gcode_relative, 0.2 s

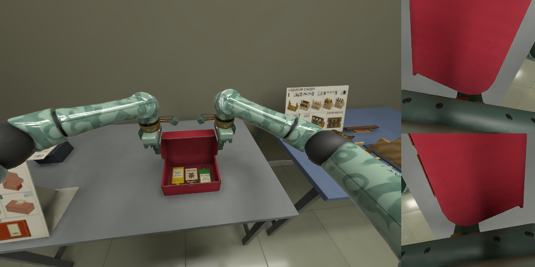R 541 -129 189, 1 1 -100, 100 1 1, 0. L 540 133 190, 0 1 -100, -100 -1 0, 0. Base. Camera 150 -8 602, 76 -7 -65, -9 -100 0

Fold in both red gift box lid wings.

T1 G91 G1 X-1.1 Y4.3 Z-15.9
T2 G91 G1 X-1.6 Y-4.8 Z-15.5
